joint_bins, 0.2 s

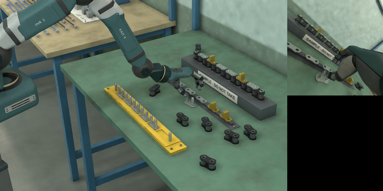R joints 29 55 100 -38 0, 654 -314 62, 37 -21 -90, 79 -44 43, 39, tips 15 21 124, 21 74 125, 5 75 125. Torso joints 743. Base. Camera -566 -1304 950, 60 62 -50, 70 -72 -5

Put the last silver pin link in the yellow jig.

129 127 117 163 129 79 127 127 128 128 126 128 127 126 129 128 128 128 128
